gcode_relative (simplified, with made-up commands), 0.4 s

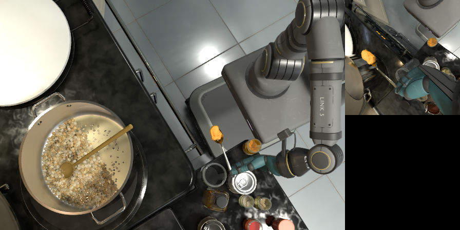R 342 212 282, 99 -12 -8, -10 -20 -98, 0, tips 14 35 104, 19 45 105, 5 44 105. Camera 493 174 1209, -8 -17 -98, -90 44 0

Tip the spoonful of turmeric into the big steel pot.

G91 G1 X73.1 Y-17.6 Z0.0 A0.8 B-0.3 C0.3 S0.0
